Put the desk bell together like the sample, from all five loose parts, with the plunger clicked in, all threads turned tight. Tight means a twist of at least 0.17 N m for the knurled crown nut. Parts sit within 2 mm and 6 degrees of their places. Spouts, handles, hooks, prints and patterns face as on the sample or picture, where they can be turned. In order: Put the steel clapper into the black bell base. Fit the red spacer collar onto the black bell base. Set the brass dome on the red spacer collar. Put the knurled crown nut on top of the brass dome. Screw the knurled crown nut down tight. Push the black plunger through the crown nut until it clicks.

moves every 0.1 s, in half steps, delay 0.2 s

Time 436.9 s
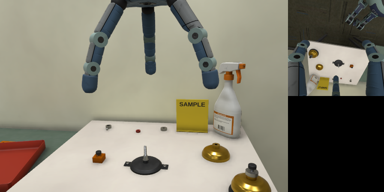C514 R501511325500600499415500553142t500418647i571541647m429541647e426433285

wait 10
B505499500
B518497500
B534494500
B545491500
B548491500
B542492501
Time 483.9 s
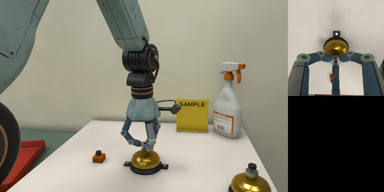C514 R497575397500600500436500423021t500481632i516509632m484508631e470445349

R500502500
hold
hold
R500502502500530500500t500510494i486490489m512493492
R500502502500564500500t500511493m513492491
R500502502500594502500i485490488
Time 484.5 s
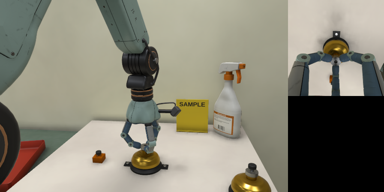C514 R497576397500600500434500425021t500481631i516508632m485508631e470445350

R500502502500610502500
R502502502500618500500
R502502502500620500500
R502502502502620502500
R502502500502620502500
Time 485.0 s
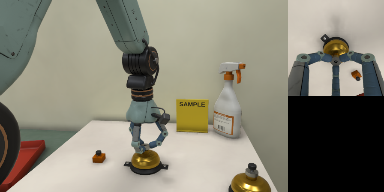C514 R497576397500600500400500509021t500481631i517508632m485508631e470446350

R502502500500620502500
R502502500500622502500
R502502500500622502500
R502502500500620502500
R502502500500620500500
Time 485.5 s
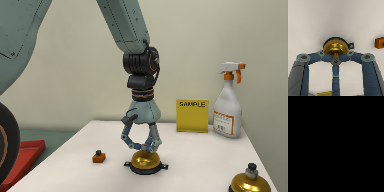C514 R498576397500600500464500593021t500481631i517508632m485508631e471446350

R502502500500618500500
R500502498502620500500
R500502498502620500500
R500502498500618502500
R500502500500620502500
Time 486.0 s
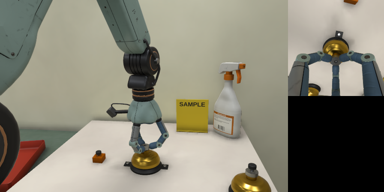C514 R498576397500600500569500572021t500481631i517508632m485508631e471446350

R500502500500620500500
R498502500502620500500
R498502500502618500500
R498502500500620500500
R498502500500620502500
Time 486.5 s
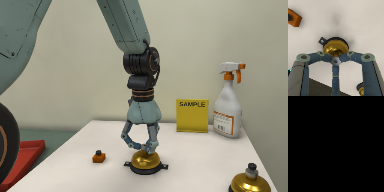C514 R498576396500600500595500470021t500481631i517508632m485508631e471445350

R498502500500620502500
R498502502500620500500
R498502502500618500500t500509495i489492492m509494494
R500502502500600500500t500503499i496497498m503498499
R500502502500572500500t500499500i501500500m499500500
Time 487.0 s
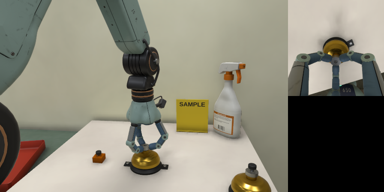C514 R497576396500600500514500401021t500481631i517508632m485508631e470445350

R500502500500514500500t500496500i503502500m497502500
R500502500500454500500t500495500i504503500m496502500
R502502500500412500500t500496500i503502500
R502500500500390500500t500498500m497502500
R502498500500382498500i501501500m497502500
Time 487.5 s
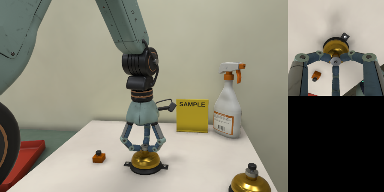C514 R497577397500600500498500400028t500476632i520510632m482510632e471446350

R502498500500380498500t500500501i501502501m498502501
R502500500500380500500t500500501
R502500500500382500500
R502500500500382498500
R500500500500380498500
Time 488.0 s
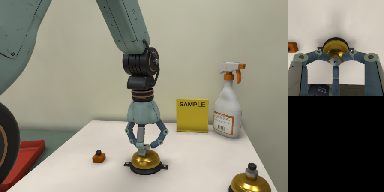C514 R498577396500600500589500454033t500475632i521512633m479512632e471446350

R500500502500380500500
R500500502500380500500
R502500502500380498500
R500500502500380498500
R500500502500378498500
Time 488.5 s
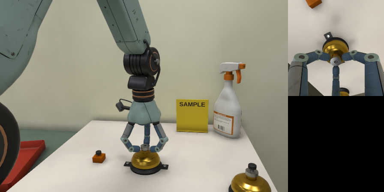C514 R498577397500600500581500559033t500475633i522512633m479512633e471446350

R500500502498380500500
R498500500498380500500
R498500500500380498500
R498500500500382498500
R498500500500380500500
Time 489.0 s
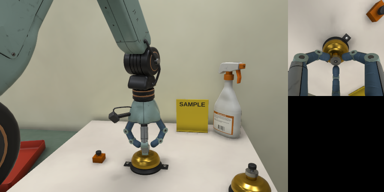C514 R498577397500600500481500598033t500475633i522512633m479512633e471446350

R498500500500380500500
R498500500500380498500
R498500500500380498500
R500500500500382498500
R500500498500380500500
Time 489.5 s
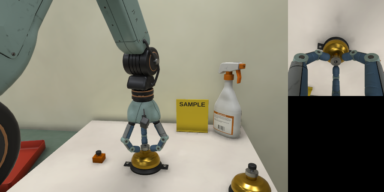C514 R497577397500600500403500526033t500475633i522512633m479512633e471446350

R500498498500384500500t500506500i496498500m504498500
R500498498500400498500
R500500500500420498500i495497500m504497500
R500500500500454500500t500500499i497498498m502498498
Rt500505496i491495494m509495494
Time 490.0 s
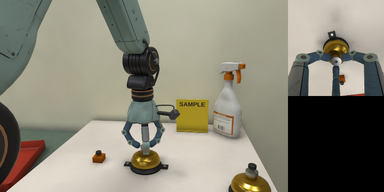C514 R497576397500600500428500431026t500480633i519511633m482511633e470445350

Rt500510493i485491489m514492489
Rt500512492i484490488m515492489
Rt500508496i490493493m509495494
Rt500506497i492494495m507496496
Rt500505497i493495495m506496496
R498498502t500504497
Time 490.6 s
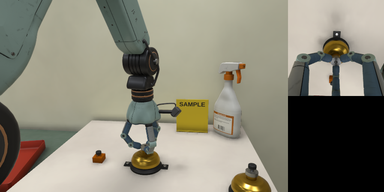C514 R497576397500600500437500422021t500481631i516510632m485509631e471446350

Rt500504498i494495496m505497497
hold
Rt500505497i493495495m505496496
R500498502i492494494m506496496
R500498502500516500500t500506497m506495496
R500498502500546500500
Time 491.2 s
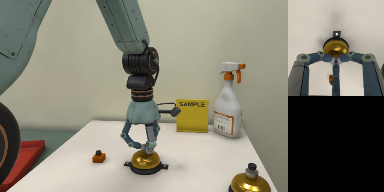C514 R497576397500600500437500422021t500481631i517510632m485509630e471446350

R500498502500578500500t500505497i492495494m505495496
R500498502500602500500
R500498504500614500500
R502498504500620502500
R502498502500620502500
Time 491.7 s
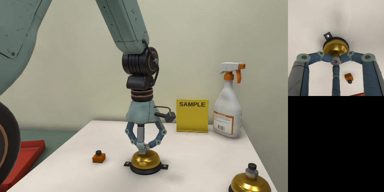C514 R497576397500600500401500486021t500481632i517509632m486509630e470446350

R502498502500620500500
R502498502500620500500
R502498500500620502500
R502498500500620502500i492496495m504495497
R502498500500622502500
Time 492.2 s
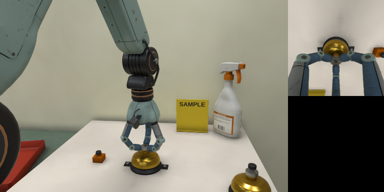C514 R497576397500600500443500582021t500480632i517509631m485508630e471446350

R502498500500622502500
R502498498500620500500
R502498498500620500500
R500500498500622502500
R500500498500620502500i494496496
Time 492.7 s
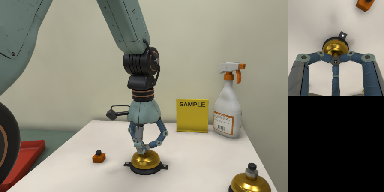C514 R498576397500600500551500586021t500480632i516509631m485508631e471446350

R500498498500622502500
R498498498500620500500
R498500498500620500500
R498500500500620500500
R498498500502620502500
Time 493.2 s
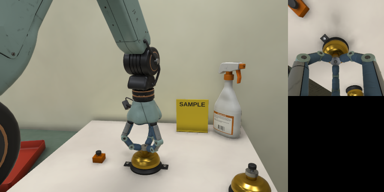C514 R498577397500600500600500492021t500480632i516509631m485508631e471446350

R498498500502618500500
R498500500500620500500
R498500502500620502500
R498498502500620502500
R498498502500610500500t500502499i497497498m502497498
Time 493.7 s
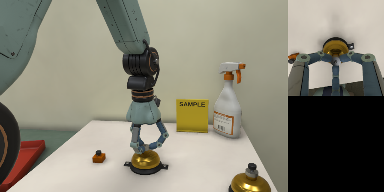C514 R497577396500600500536500407021t500481632i516509631m485508631e471446350

R498498502500590500500t500500499i499500500m501500500
R498498502500546500500t500498500i502501500m498501500
R500500502500480500500t500496500i503502500m496502500
R500500500500430498500t500496500i503502499
R502500500500400498500
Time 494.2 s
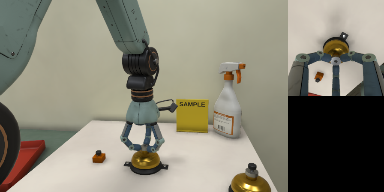C514 R497576397500600500483500401025t500478632i519511632m483509631e471445350

R502500498500386500500m498501500
R502500498500380500500i501500501m498502501
R502500500500380498500t500500501i501500501m498502501
R502500500500380498500t500500501
R502500500500380500500m499501501
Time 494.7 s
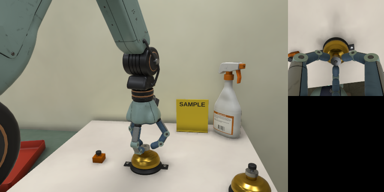C514 R497576397500600500576500435032t500475632i521512632m480511632e471445350

R502500500500380500500i501501500
R502500502500378498500
R500500502500380498500
R500500502500382500500
R500500502498380500500
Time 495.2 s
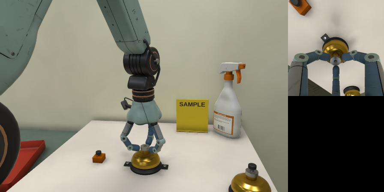C514 R498576397500600500591500541034t500475633i522513632m479512633e471446350

R500500502500380498500
R498500502500380498500
R498500500500380498500
R500500500500380500500
R500500500500380500500
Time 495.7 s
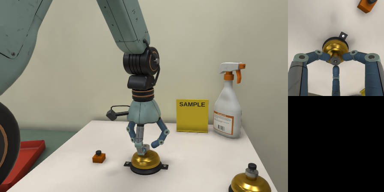C514 R498576397500600500504500600034t500475633i522513632m479512633e471446350

R498500502500380498500
R498500502500378498500
R498500500498382498500
R498500498500380498500
R498500498500380500500
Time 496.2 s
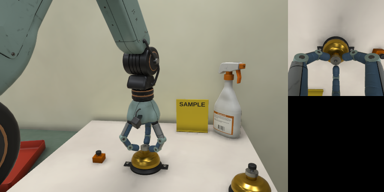C514 R497576397500600500412500547034t500475633i522513632m479512633e471446350

R500500498500380500500
R500500500500380498500
R500500500500390498500t500505500i496498500m504497500
R498500498500410498500
R500500498500438500500t500505500i496498500m504497500
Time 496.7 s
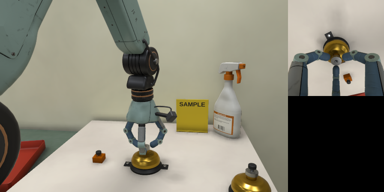C514 R497576397500600500418500443032t500476633i521512632m479512633e471446350

R500500500500470500500t500501500i498499500m501500500
Rt500503497i494496496m506497496
Rt500509493i487492490m513493490
Rt500510493i486492490m514492490
R500498500500518500500t500505497i492495495m507496496
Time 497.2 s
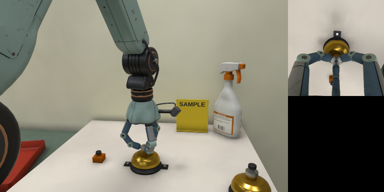C514 R497577397500600500437500422021t500481631i517510631m485508630e471446350

R500498500500546500500t500506496i491495494m508495495
R500498500500576500500t500505497i491495495m507496496
R500498502500602500500
R500498502500614502500t500506496i491495494m508496495
R502500502500620502500
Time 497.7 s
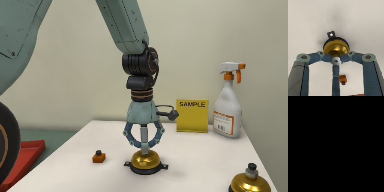C514 R497577397500600500407500464021t500481632i517509631m486508631e471446350

R502500502500618500500
R500498500500622500500
R500500500500622502500
R502500500500620502500t500506497i492496495m507496495
R500498500500620500500t500505497
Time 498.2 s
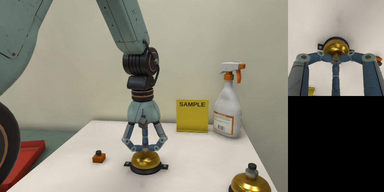C514 R498577397500600500427500569021t500480631i517509631m486508631e471446350

R500500500500620500500
R500500500500620502500
R500500500500620502500
R500500500500622502500
R500500500500622500500
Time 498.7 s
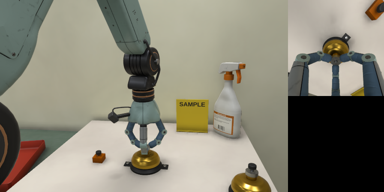C514 R498577397500600500529500596021t500480631i517509631m485507631e471446350

R500500500500618500500
R498500500502620500500
R498500500502618502500
R498500500500622502500
R498500502500622502500
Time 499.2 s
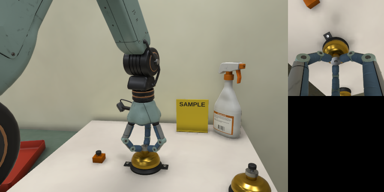C514 R498577396500600500599500515021t500480631i517509631m485508630e471446350

R498498502500618500500
R498498502500620500500t500506497i492495494m508496495
R498500502500618500500
R500500502500620500500
R500500502502620500500
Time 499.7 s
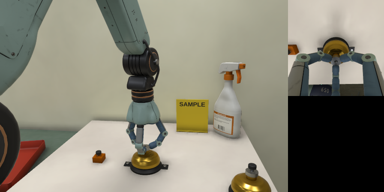C514 R497577396500600500556500417021t500481631i517509631m485508630e471446350

R500500502502610500500t500503499i496497498m504498498
R500500502500592502500t500500499i499500500m501500500
Rt500498500i502501500m498501500
R500500500500484500500t500496500i503502500m496502500
R500500500500430498500t500496500i503502500
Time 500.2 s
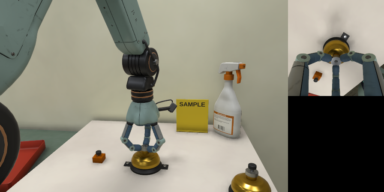C514 R497577397499600500475500403023t500479631i518510632m484509631e471446350

R502500498500398498500
R502500498500386500500m497502501
R502500500500382500500t500499500
R502500500500380498500t500499501i501500501
R502500500500378498500m498501501
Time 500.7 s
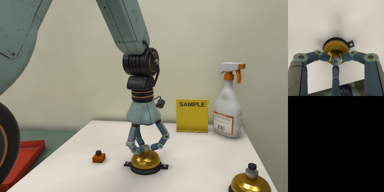C514 R497577397500600500559500419031t500476631i521512632m480511631e471446350

R500500500500380500500m499501501
R502500500500382500500i501501500m499501501
R502500502500380498500
R500500502500380498500
R500500502500380500500
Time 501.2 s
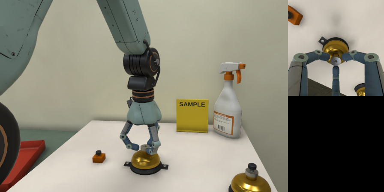C514 R498577397500600500598500519034t500475632i522512633m479512632e471446350

R500500502500380500500
R500502502500380498500
R500502500500378498500
R500500500498378498500
R498500502498382498500
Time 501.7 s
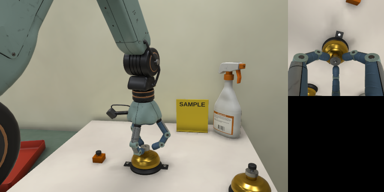C514 R498577397500600500525500597034t500475632i522513632m479512632e471446350

R498500502500380500500
R498500500500380500500
R500500500500378498500
R498500500500378498500
R498500500500382500500
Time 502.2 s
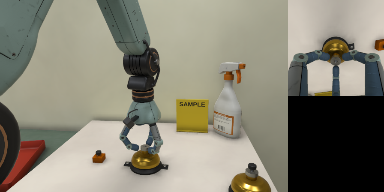C514 R497577397500600500424500565034t500475632i522513632m479512632e471446350

R498500498500382500500
R498500498500380498500
R498500498500382498500
R500500500500392498500t500505500i496498500m504498500
R502500500500408498500
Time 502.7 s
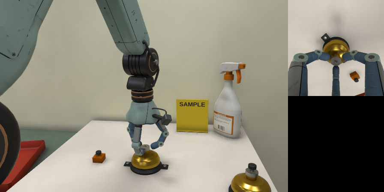C514 R497577397500600500408500460034t500475632i522513632m479512632e471446350

R500500500500438500500t500505500i496498500m504498500
R500500498500472500500t500503500i496498500m503498500
R500500500500494500500t500503498i494496497m506497497
R500500500t500507495i488493492m512493492
Rt500505496i492495494m508495494
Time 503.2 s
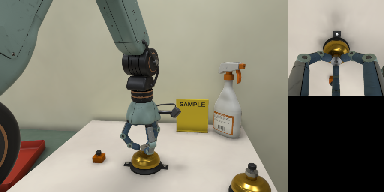C514 R497577397500600500437500422023t500480632i517510633m484509632e471446350

R500500500500512500500t500505497i492495494
R500498502500534500500
R500498502500562500500i493495495m506496496
R500498502500592500500t500504498i494496496m505497497
R502498502500608502500i494495496m505496497
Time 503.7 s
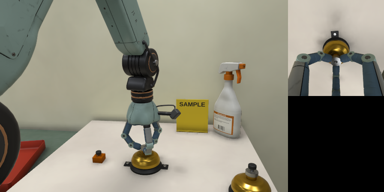C514 R497577397500600500420500440020t500481631i516510631m486509631e471446350

R502500502500612502500t500504497i493495495m505496496
R502500502500612500500t500505497i492495495m506495496
R502500502500610500500t500504497i493495495m505496496
R502500500500612502500
R502500500500612502500t500504498i493496496
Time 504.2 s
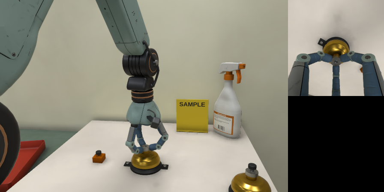C514 R497577397500600500407500538020t500481631i517509632m486508631e471446351

R502500500500614502500t500508496i488493492m509493493
R502498500500610500500t500512493i484491488m514491489
R502498500500610500500i484490487
R500498500500614502500m514491489
R500498498500614502500i485491489m513491490
